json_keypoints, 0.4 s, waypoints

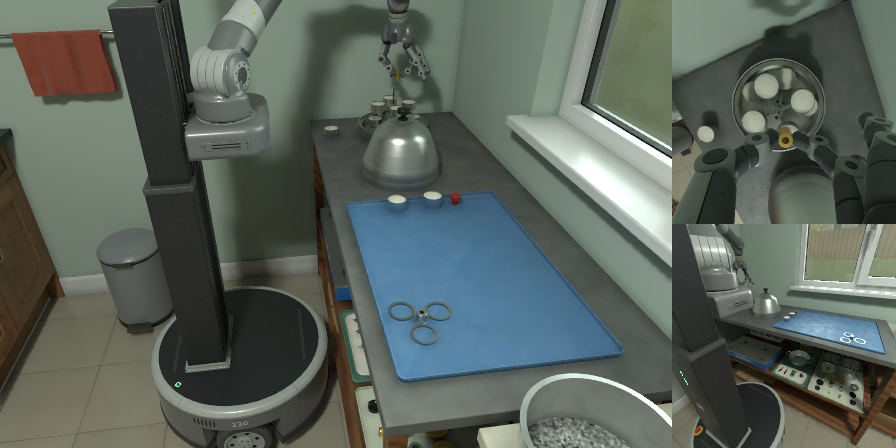R 625 450 1022, 8 15 -99, 89 -45 0, 13, tips 0 -17 175, 30 98 175, 0 19 177, -30 99 175. Base. Camera 178 -1257 1508, 11 84 -54, 99 -14 -2
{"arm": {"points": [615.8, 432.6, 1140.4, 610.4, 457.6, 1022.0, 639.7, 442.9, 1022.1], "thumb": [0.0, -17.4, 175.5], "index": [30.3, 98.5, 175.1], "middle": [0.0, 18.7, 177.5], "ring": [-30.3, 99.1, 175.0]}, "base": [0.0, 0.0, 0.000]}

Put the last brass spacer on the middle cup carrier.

{"arm": {"points": [613.1, 451.0, 1125.5, 613.9, 474.0, 1007.3, 631.8, 465.0, 1007.4], "thumb": [0.0, -6.9, 171.0], "index": [30.3, 98.7, 175.0], "middle": [0.0, 1.7, 170.7], "ring": [-30.3, 98.9, 175.1]}}
